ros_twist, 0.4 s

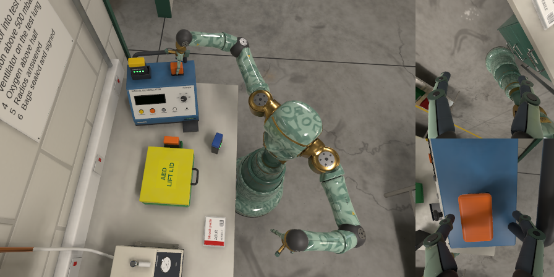R 161 -581 253, 21 -16 -96, -59 -81 1, 74, tips 0 -45 96, 0 41 97. L 349 272 208, 0 0 -100, 0 -100 0, 83, tips 0 50 96, 0 -49 97. Camera 575 101 1245, -26 -29 -92, -75 66 1

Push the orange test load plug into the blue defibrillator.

right_twist: {linear: {x: -0.001, y: 0.002, z: 0.043}, angular: {x: 0.00, y: 0.00, z: 0.00}}
right_gripper: {position: 0.072}
right_thumb: {thumb_x: 0.000, thumb_y: 0.000, thumb_z: 0.000}
right_index: {index_x: 0.000, index_y: 0.000, index_z: 0.000}
left_twist: {linear: {x: 0.000, y: 0.000, z: 0.000}, angular: {x: 0.00, y: 0.00, z: 0.00}}
left_gripper: {position: 0.083}
left_thumb: {thumb_x: 0.000, thumb_y: 0.000, thumb_z: 0.000}
left_index: {index_x: 0.000, index_y: 0.000, index_z: 0.000}
